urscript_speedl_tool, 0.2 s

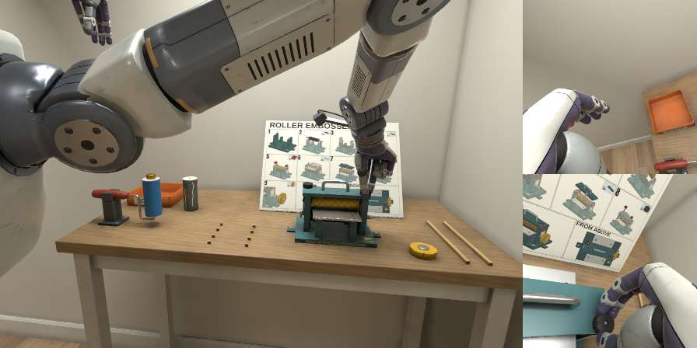R 251 207 701, 1 100 0, 61 -1 80, 15, tips 11 29 124, 25 58 124, 10 61 125, -10 41 57, -22 41 52. L -376 -141 760, 0 100 0, 16 0 -99, 96, tips 15 12 123, 21 -106 124, 4 -106 125, -13 -107 122, -28 -104 102. Base. Camera 335, 0 24 97, 100 -1 0

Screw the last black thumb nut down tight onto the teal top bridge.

speedl(in_tool([0.000, 0.000, 0.000, 0.00, 0.00, 0.00]), a=5) # right
rq_move(254) # right
set_thumb([0.000, 0.000, 0.000]) # right
set_index([0.000, 0.000, 0.000]) # right
set_middle([0.000, 0.000, 0.000]) # right
set_ring([-0.005, 0.004, -0.003]) # right
set_little([0.000, 0.000, 0.000]) # right
speedl(in_tool([0.000, 0.000, 0.000, 0.00, 0.00, 0.00]), a=5) # left
rq_move(0) # left
set_thumb([0.000, 0.000, 0.000]) # left
set_index([0.000, 0.000, 0.000]) # left
set_middle([0.000, 0.000, 0.000]) # left
set_ring([0.000, 0.000, 0.000]) # left
set_little([0.000, 0.000, 0.000]) # left
set_base([0.000, 0.000, 0.00])
